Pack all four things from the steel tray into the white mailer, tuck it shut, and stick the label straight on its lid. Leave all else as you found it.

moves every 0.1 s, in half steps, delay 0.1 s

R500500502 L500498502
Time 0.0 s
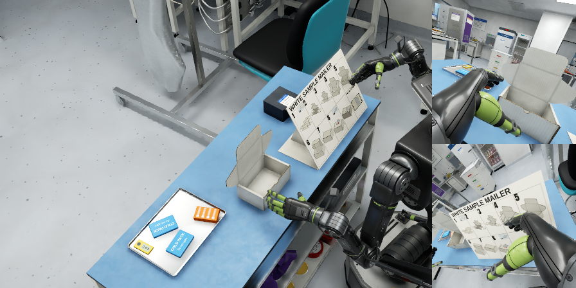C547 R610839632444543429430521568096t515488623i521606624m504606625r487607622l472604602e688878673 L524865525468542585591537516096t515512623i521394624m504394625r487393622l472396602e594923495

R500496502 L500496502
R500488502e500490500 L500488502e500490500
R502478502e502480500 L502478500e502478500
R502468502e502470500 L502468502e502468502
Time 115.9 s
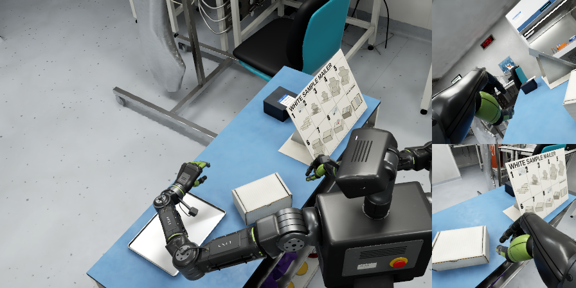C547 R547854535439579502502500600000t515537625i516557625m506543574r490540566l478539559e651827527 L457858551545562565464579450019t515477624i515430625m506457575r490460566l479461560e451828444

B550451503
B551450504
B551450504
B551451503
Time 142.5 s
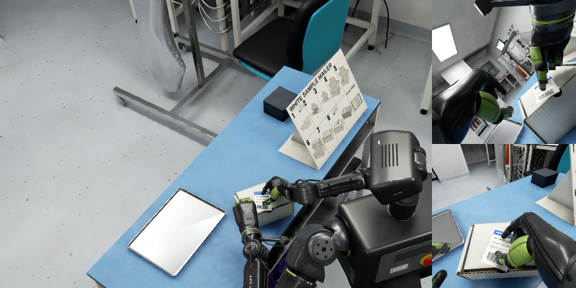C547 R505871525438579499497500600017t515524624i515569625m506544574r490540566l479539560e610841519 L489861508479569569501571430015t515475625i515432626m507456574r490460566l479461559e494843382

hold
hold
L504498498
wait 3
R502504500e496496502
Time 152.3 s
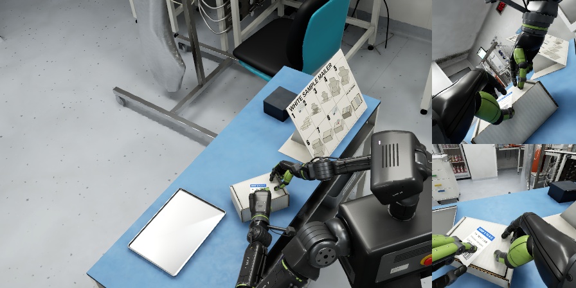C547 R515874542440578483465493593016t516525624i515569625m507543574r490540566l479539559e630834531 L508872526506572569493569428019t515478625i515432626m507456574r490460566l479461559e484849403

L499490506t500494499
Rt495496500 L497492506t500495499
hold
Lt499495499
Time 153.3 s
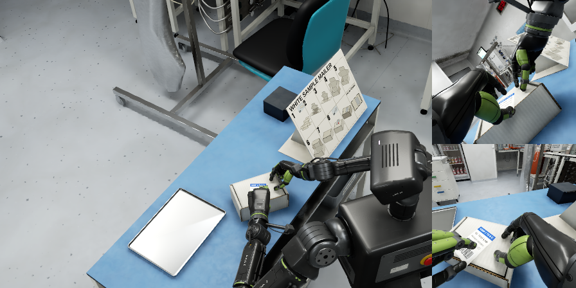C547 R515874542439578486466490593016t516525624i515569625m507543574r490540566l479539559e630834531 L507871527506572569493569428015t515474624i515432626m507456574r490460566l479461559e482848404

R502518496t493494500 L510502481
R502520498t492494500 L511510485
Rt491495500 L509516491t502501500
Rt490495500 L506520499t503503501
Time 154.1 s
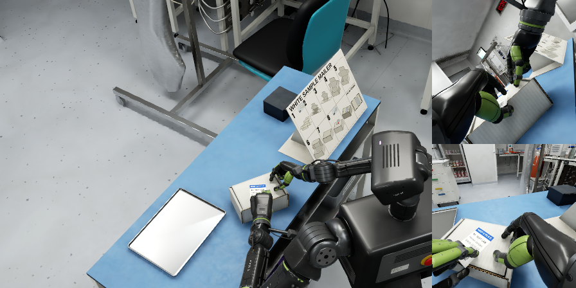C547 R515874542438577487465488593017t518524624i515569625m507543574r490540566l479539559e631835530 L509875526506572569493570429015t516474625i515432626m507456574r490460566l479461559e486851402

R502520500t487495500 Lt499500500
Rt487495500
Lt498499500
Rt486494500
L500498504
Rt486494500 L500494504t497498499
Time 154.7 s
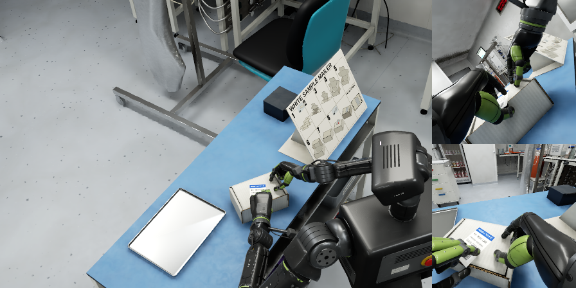C547 R515874541438577487465488593016t517525624i515569625m507543574r490540566l479539559e630836530 L509875526506572569493569428017t516476625i515432626m507456574r490460566l479461559e486851403

Rt486494500 L500490504
L498488502
Rt485494499 L498490502t498496499
L500492502t498495499
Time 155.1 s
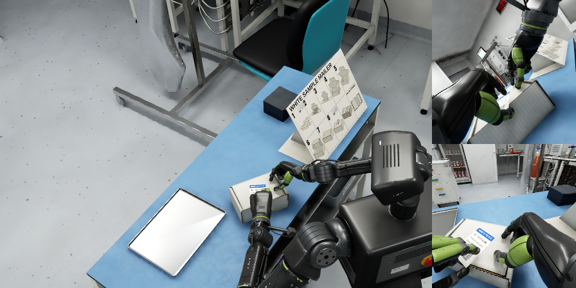C547 R515874541438577487465488593016t516525625i515569625m507543574r490540566l479539559e631835530 L509873526506572569493569428018t515477624i515432626m507456574r490460566l479461559e485850403

L500490504t498495499
L500490504t498494499
Rt485493499
hold
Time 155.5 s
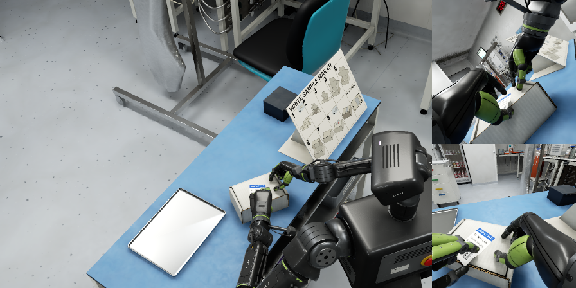C547 R515874541438577487465488593016t516525624i515569625m507543574r490540566l479539559e630835530 L508872526506572569493569428016t514476624i515432626m507456574r490460566l479461559e484849403

Lt500495500
hold
Rt485492499 Lt501496500
L498498502
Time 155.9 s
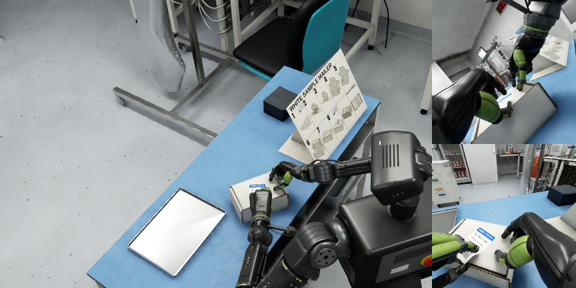C547 R515874542438577487465488593016t515526624i515569625m507543574r490540566l479539559e630836530 L508872526506572569493569428014t513474624i515432626m507456574r490460566l479461559e484849403

Rt485491500 L492496503
L490496503t502498499
Rt484491500 L490496505
Rt484490500 L492496505t500501500
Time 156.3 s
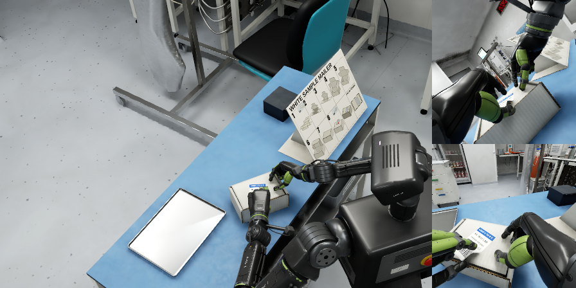C547 R515874542438577487466488593015t515526624i515569625m507543574r490540566l479539559e630836530 L507871526506572569493570429012t515471624i515432626m507456574r490460566l479461559e483848403

L493494507
Rt484489499 Lt499502500
Lt499501500
Lt499501500
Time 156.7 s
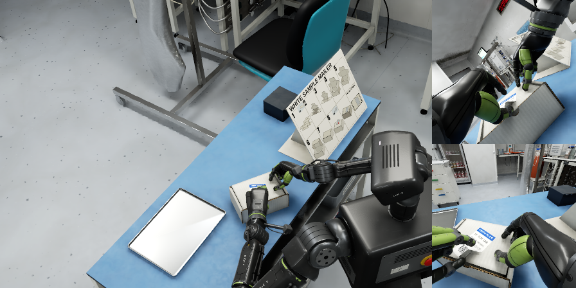C547 R515873542438577487466488593016t515526624i515569625m507543574r490540566l479539559e630836530 L505870527506572569493569428014t515474624i515432626m507456574r490460566l479461559e482847404

Rt485489499
Rt485488499
Lt500501501e488490503
Le480480506
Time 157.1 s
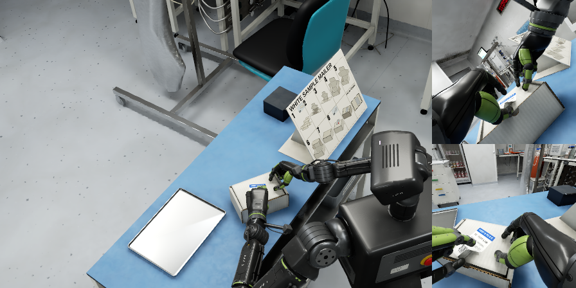C547 R515874542438577487466488593016t515525624i515569625m507543574r490540566l479539559e630836530 L505870527506572569493570428015t515474624i515432626m507456574r490460566l479461559e482847404

Rt486488500 Le479478508
Le481478508
Le479476510
Le477474512
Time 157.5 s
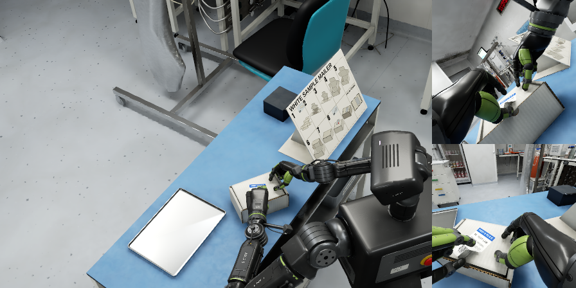C547 R515874542438577487466488593016t515525624i515569625m507543574r490540566l479539559e630836530 L506870527506572569493569428015t515474625i515432626m507456574r490460566l479461559e477842406

Lt500501500e473470514
Rt487489500 L500498502e472464519
Le472460523
Le472458525
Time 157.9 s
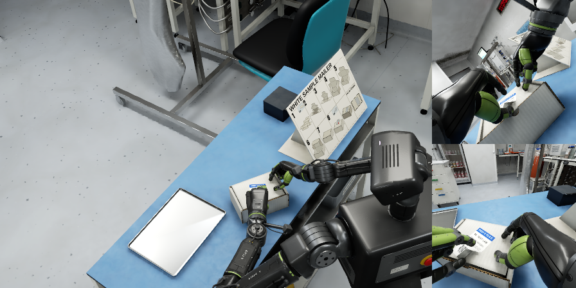C547 R515874542438577487466488593017t515525624i515569625m507543574r490540566l479539559e630836530 L505870527506572569493569428015t515474625i515432626m507456574r490460566l479461559e471836409

Le472458527
Rt487489500 Lt500501499e474458528
L502498500e482468522
Rt487489500 Le493486511
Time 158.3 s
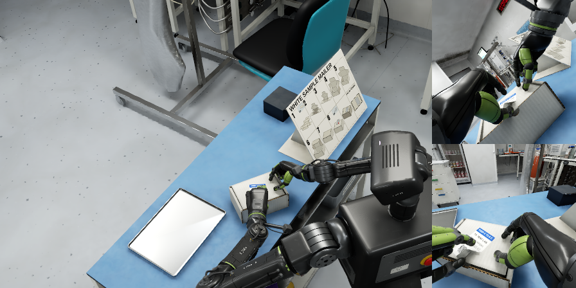C547 R515874542438577487466488593017t516524624i515569625m507543574r490540566l479539559e630836530 L505870527506572569493569428015t515475624i515432626m507456574r490460566l479461559e466827415

Lt500500501
Lt500500501
hold
Rt488489500 Lt500496500i500506500
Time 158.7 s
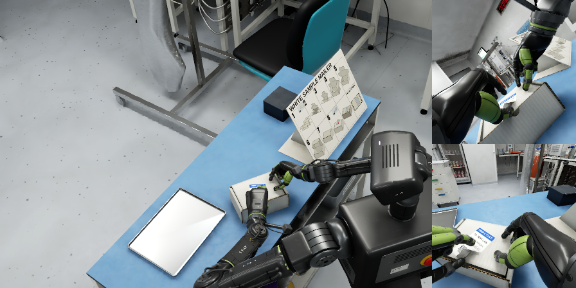C547 R515874542438577487466488593017t516524624i515569625m507543574r490540566l479539559e630836530 L505870527506572569493569428016t515475625i515432626m507456574r490460566l479461559e465825416

L500498500503490490500t500494500i500507500
L498500500506480477500t500494500
Rt488490500 L498500500507474471500t500495500
L498500500507472471500t500496499i501506499r500500499
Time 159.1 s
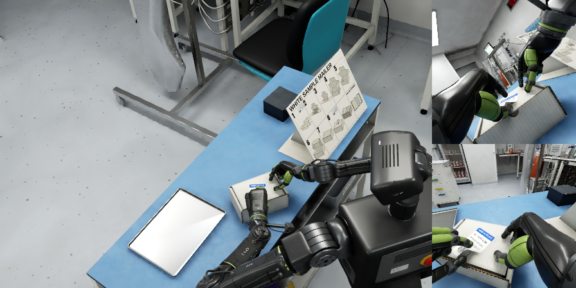C547 R515874542438577487466488593017t516524624i515569625m507543574r490540566l479539559e631836530 L505870527507569572508571430007t515469625i515439626m507456574r490460566l479461559e466827415

L498502500507472471500t499498500i500501500r500499500
L498502500507474471500t500499500i500499500r500499500
L498502500505474471500r500500501e520534500
L498502500505472471500
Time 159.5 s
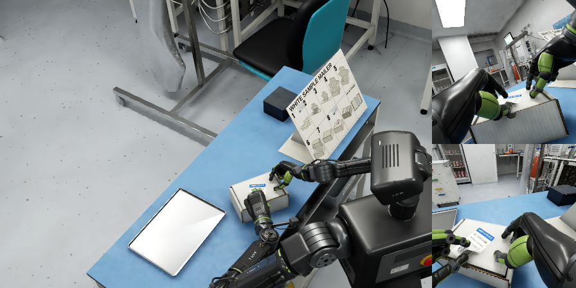C547 R515874542438577487466488593017t516524624i515569625m507543574r490540566l479539559e631836530 L504871527507564576533570437003t515467624i516441626m507456574r490459566l479461559e470836414

L500502498507472471500
L500502496507474471500
L500502496505474471500
L498502496505472471500
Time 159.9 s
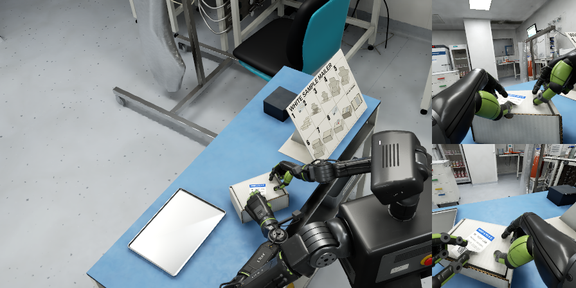C547 R515874542438577487466488593017t516524624i515569625m507543574r490540566l479539559e631835530 L503871527505559581563561452003t515466625i516440626m507456574r490460567l479461559e476844414

Rt488491500 L500504496507472471500e532540503
L500504496507474471500
Rt487491500 L502504498505474471500
L504504496505472471500
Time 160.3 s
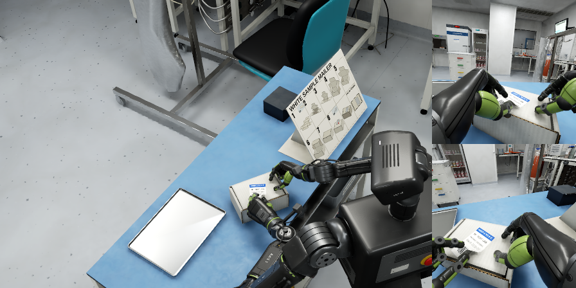C547 R515874542438577487466488593017t516524624i515569625m507543574r490540566l479539559e630836530 L503872526500554584583547469003t515466625i516440626m507456574r490460567l479461559e482852414

L506504495507472471500
L508506495507474471500
L506506495505474471500
L506504495505474471500e545532514
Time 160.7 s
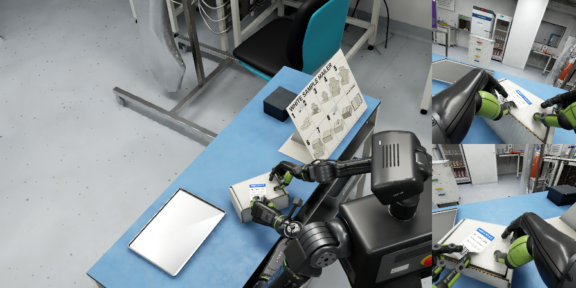C547 R515874542438577487466488593017t516525624i515569625m507543574r490540566l479539559e630836530 L503873526495551586594531487003t515466625i516440626m507456574r490460567l479461559e493861415

L506502497504482482500
L502500500501492494500
hold
hold
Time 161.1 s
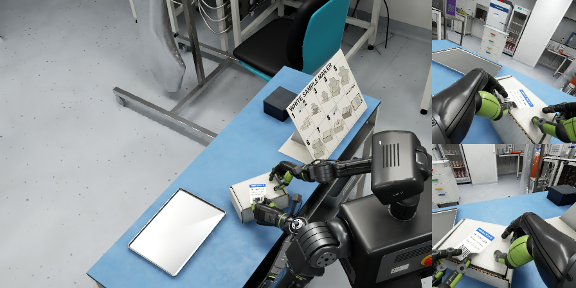C547 R515874542438577487466488593017t516525624i515569625m507543574r490540566l479539559e630836530 L504873525491549587598517501003t515466625i516440626m507456574r490460567l479461559e499866417

hold
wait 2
L500498502
hold
hold
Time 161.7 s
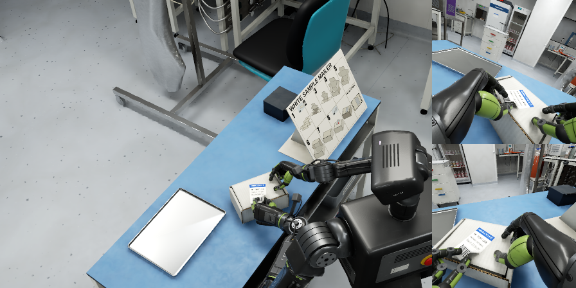C547 R515874542438577487466488593017t516525624i515569625m507543574r490540566l479539559e630836530 L504873525490549586598518501003t515466625i516440626m507456574r490460567l479461559e499866417

hold
Lt500495500i501506500
hold
Rt487491500 Lt500495500i501507500
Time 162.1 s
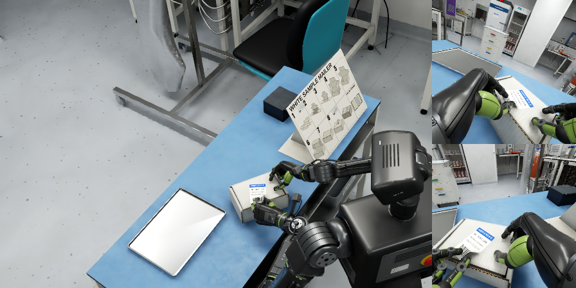C547 R515874542438577487466488593017t516525624i515569625m507543574r490540566l479539559e630836530 L504873525490549586598518501000t515464625i516442626m507456574r490460567l479461559e499866417

Lt499495500i500506500
L502498500500502502500t499495500i500504499
L502494502499504506500t500496498i501506498r500500499
L500492504497508510500t501490496i502512496m500500497r500500497l500500498
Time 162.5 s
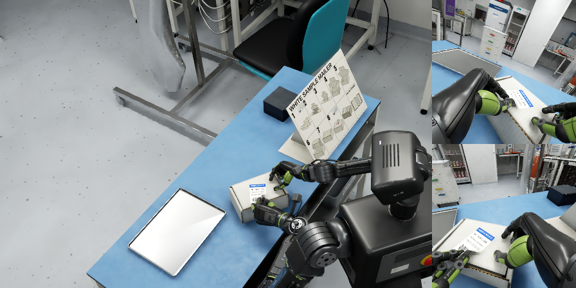C547 R515874542438577487466488593017t516525624i515569625m507543574r490540566l479539559e630836530 L504873525491549587598519500000t515460625i516447626m507456574r490460567l479461559e499866417

L501488506497510514500t502484493i503518493
L502484504499510514500t503482493i503517493m500500497r500500497l500500497
L502484504499510514500t503481493m500500497r500500497
L500482504497512514500m500500497r500500497l501499498
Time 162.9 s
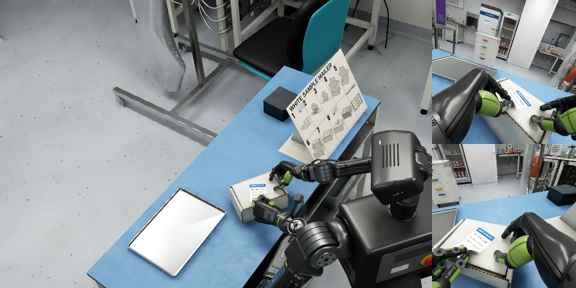C547 R515874542438577487466488593017t516525624i515569625m507543574r490540566l479539559e630836530 L504872526492550586596528493000t514461624i519450625m507456571r490460563l479460556e496864417

Rt487492500 L500482502497512514500t505481492m500500497r500500497l501499498
L502480502499510514500t506480492m500500497r500500497l500499498e474482502
L502482500499508512500t507480492m500500497l500500498e480486502
Li501514494m500500497r500499497l500500498e490492499
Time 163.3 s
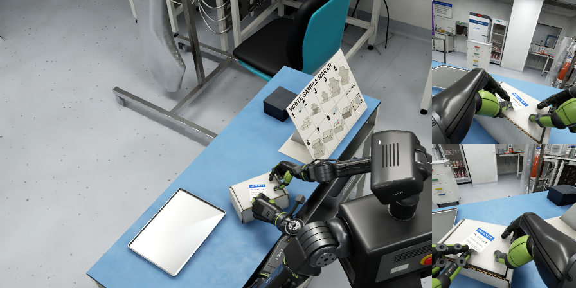C547 R515874542438577487465488593017t516524624i515569625m507543574r490540566l479539559e630835530 L504870527494552585592537484000t512461625i518451625m507456567r490460559l479459554e492861417

hold
Lt508480493m500499498l500499498
hold
L500496498t510478492r499499499
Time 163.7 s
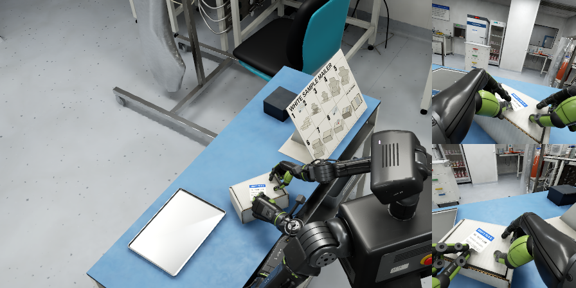C547 R515874542438577487465488593017t516524624i515569625m507543574r490540566l479539559e630835530 L504869527494552585591538483000t511461625i520453624m507455564r490459557l478459551e491861417

Rt487493500 L502508498t505484494i499512494m500500499
L502512500t505489497i499508497r500498499
L500510502t505493498i498504498
L500506502t506493498i499506497r500499500
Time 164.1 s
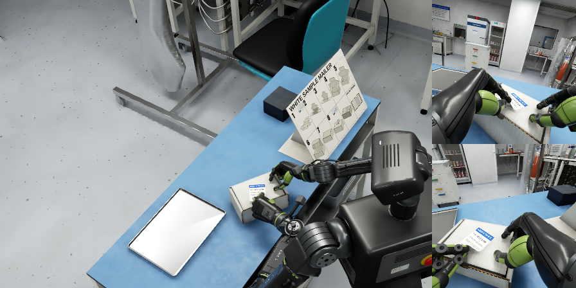C547 R515874542438577487465488593017t516525624i515569625m507543574r490540566l479539559e630836530 L504870527494552585591539484000t510456623i520455624m507455563r490458556l478458551e491861417

Lt507491497i500508496
Lt507489497i501510496
Lt507487496i501512495
Lt508486495i502513494
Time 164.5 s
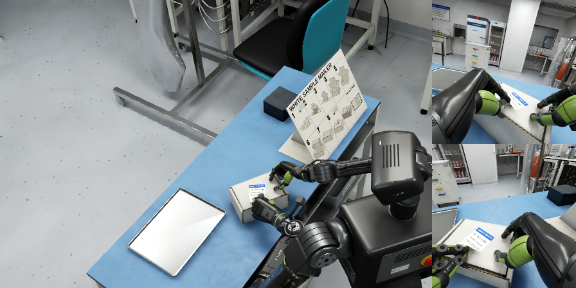C547 R515874542438577487465488593016t516525624i515569625m507543574r490540566l479539559e630836530 L504870527494552585591538483000t508455623i518454624m507455562r490457556l478458551e491861417

Lt508486494i502514493
Rt487492500 Lt508486495
Lt509485495
hold
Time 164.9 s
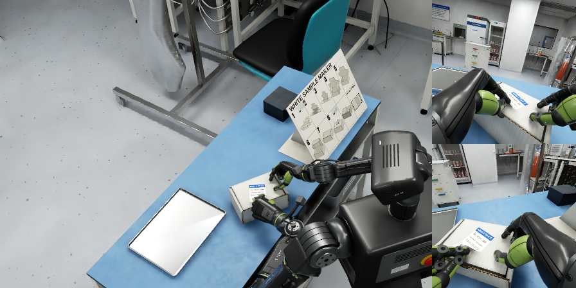C547 R515874542438577487465488593016t516525624i515569625m507543574r490540566l479539559e630836530 L504871527494552585591538483000t508454622i518457623m507455562r490457556l478458551e491861417

hold
hold
hold
hold
Rt487491500
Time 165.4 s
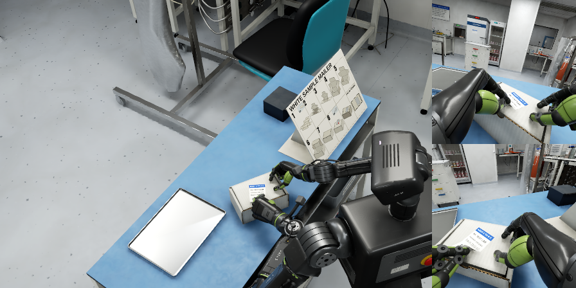C547 R515874542438577487465488593017t516525624i515569625m507543574r490540566l479539559e630836530 L504871527494552585591538483000t508454623i518457623m507455562r490457556l478458551e491861417

hold
Lt509490496i502507496m500500502r500500501l500500501
Lt508501500i499496501m500503504r500500504l501501505
Lt506511502i496485503m500501509r500501506
Lt504514503i494484503m500500506r500502507l501502506
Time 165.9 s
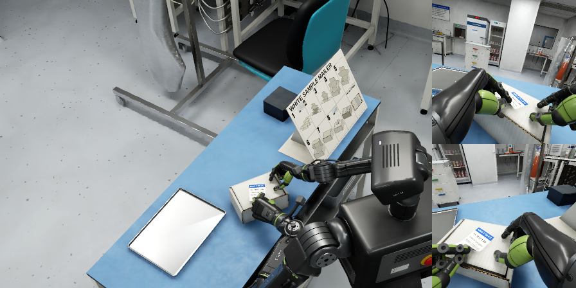C547 R515874542438577487466488593017t516525624i515569625m507543574r490540566l479539559e630836530 L504871527494552585591538483000t510453622i520455623m507457566r490457559l479459554e491861417

Lm500500506r500502505
Lt507510502m500500504r500502503
Lm500500502r500500502l500500502
Li499497500m500500501r500500501
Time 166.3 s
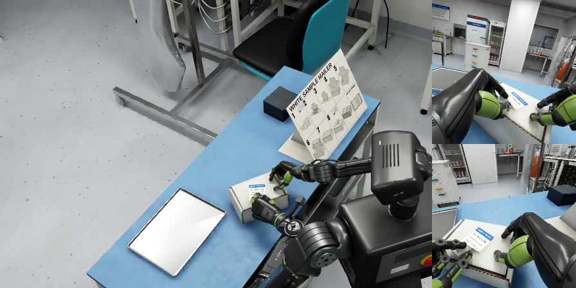C547 R515874542438577487465488593017t516525624i515569625m507543574r490540566l479539559e630836530 L504871527494552585591538483001t514465624i516441626m507457574r490460565l479461558e491861417

Li500498500
Li500498500
L500504498501494490500
L499508494500488478500
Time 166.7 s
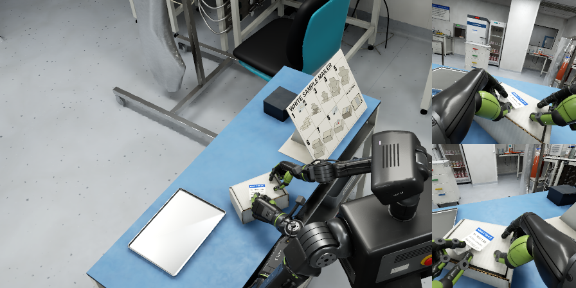C547 R515874542438577487466488593017t516525624i515569625m507543574r490540566l479539559e630836530 L504871527494552585591538483003t515466624i516440626m507457574r490460566l479461560e491861417

L501510494499486470500
L499508494501484470500
L499508492501484470500e518514504
L499510492499484470500e516512505
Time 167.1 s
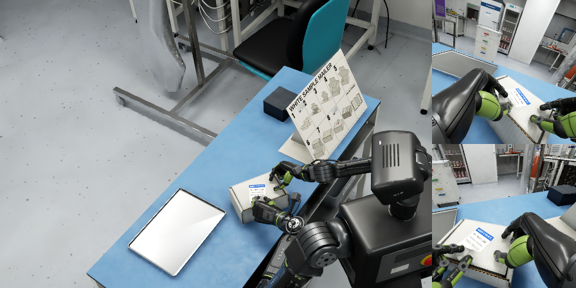C547 R515874542438577487466488593017t517524624i515569625m507543574r490540566l479539559e630836530 L504873526496552585598517495003t515466624i516439626m507457574r490460566l479461560e496864417

L499506494498490480500i500501499
Li499502499
Rt486492499 Li499503499
L502504496
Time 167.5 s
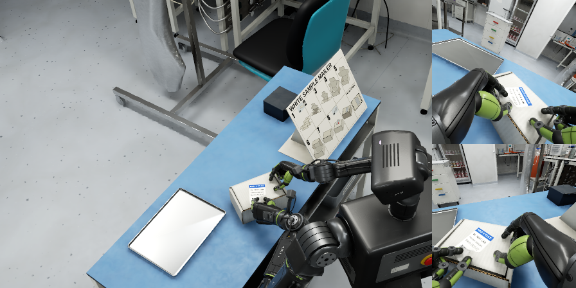C547 R515874542438577487466488593017t517524625i515569625m507543574r490540566l479539559e630836530 L504873525497552585600505500004t515466624i516438625m507457574r490460566l479461560e498866418

Li499503500
L500502498497506508500i499503500
L498498500496516520500
Rt487493500 L496496502494524527500
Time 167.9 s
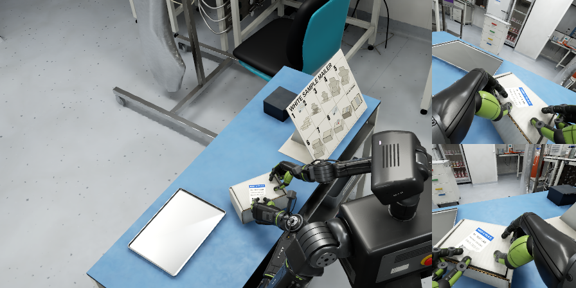C547 R515874542438577487466488593017t516524624i515569625m507543574r490540566l479539559e630836530 L503873525497553585599510497002t515466624i516440626m507457574r490460566l479461560e498865418

L495494507496526526500
L497492508496524526500
L499494508496524528500i499498500e459466496
L501494506496524526500i500498500e460464498
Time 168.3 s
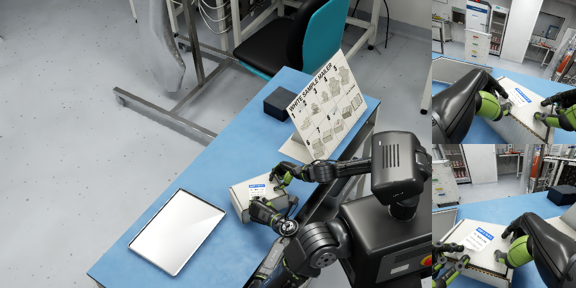C547 R515874542438577487466488593016t516525624i515569625m507543574r490540566l479539559e630836530 L503873526502556583593529479002t515466624i516442625m507457574r490460566l479461560e490859415

L500494504496524526500
L502494504496524526500
L502496504496524526500
L504496504496524526500
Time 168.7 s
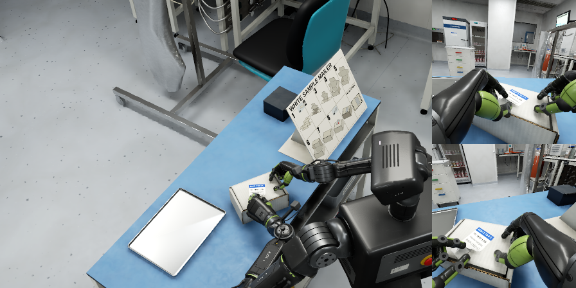C547 R515874542438577487466488593016t516525624i515569625m507543574r490540566l479539559e630836530 L503872527505559581581545462002t515466624i516441625m507457574r490460566l479461560e482852414

L504494504496522526500
Rt486491500 L502496502498516518500
L502498502
hold
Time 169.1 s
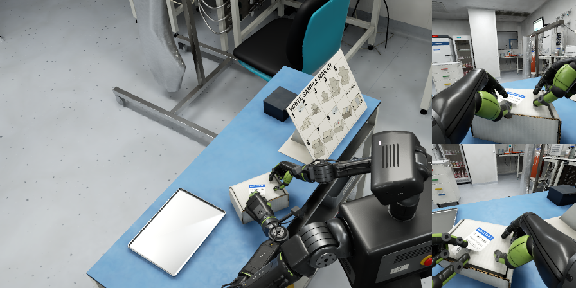C547 R515874542438577487465488593016t516525624i515569625m507543574r490540566l479539559e630836530 L503871527507561579567556451002t515466624i516441625m507457574r490460566l479461560e477846413

hold
L498498498501490488500t500504500i499495500
L496498496502480478500e516520503
L498500496504476474500
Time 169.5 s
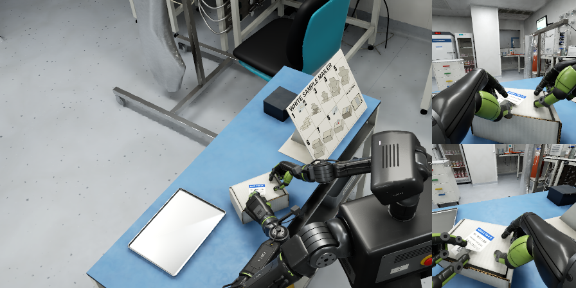C547 R515874542438577487466488593017t516525624i515569625m507543574r490540566l479539559e630836530 L503871527506560579572552455005t516468624i515438625m507457574r490460566l479461560e477846413

L498500496504476474500
L500502496504476474500
L500502496504476474500
L502502496504476474500e531532509
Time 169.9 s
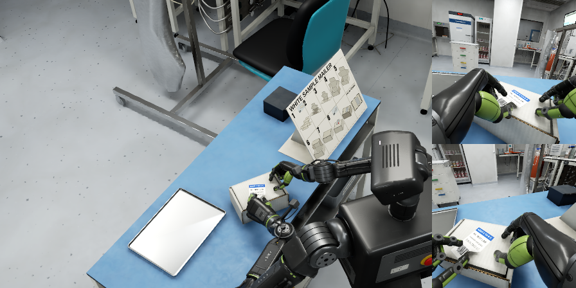C547 R515874542438577487466488593017t516525624i515569625m507543574r490540566l479539559e630836530 L502872526504557582586539468008t515470624i515436625m507457574r490460566l479461560e483853414

L504504498504476474500
L506504497504476476500
L506504497504476476500
L508506497504476474500
